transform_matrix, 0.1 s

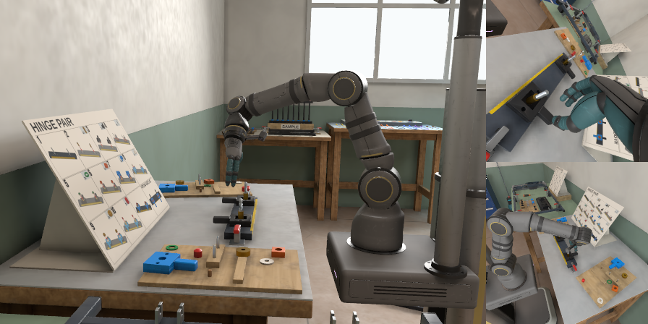R 446 -29 77, 12 3 -99, 1 100 3, 28, tips 13 19 104, 21 60 105, 6 60 105. Base. Camera 336 1143 327, 7 -98 -17, -100 -7 2
matrix: -0.992 0.012 0.125 0.446 0.016 0.999 0.031 -0.029 -0.124 0.032 -0.992 0.077; gripper: 0.028; thumb: 0.013 0.019 0.104; index: 0.021 0.060 0.105; middle: 0.006 0.060 0.105
base: 0.000 0.000 0.000

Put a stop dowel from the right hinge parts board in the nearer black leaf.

matrix: -0.992 0.012 0.123 0.446 0.016 0.999 0.032 -0.028 -0.123 0.033 -0.992 0.093; gripper: 0.029; thumb: 0.012 0.019 0.104; index: 0.020 0.060 0.105
